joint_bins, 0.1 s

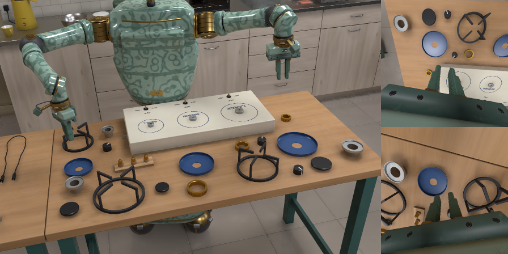R joints 101 52 -106 91 -112 85 -117, 528 -304 122, 8 7 -99, -76 -65 -10, 18. L joints 128 67 -107 80 145 -133 63, 467 501 320, 0 7 -100, 4 -100 -7, 18. Torso joints 353. Base. Camera 1799 192 947, -85 -2 -53, 0 100 -4

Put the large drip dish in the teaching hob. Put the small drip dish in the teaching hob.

118 126 129 124 125 118 140 42 115 132 130 132 114 144 119 42 128 128 128 128
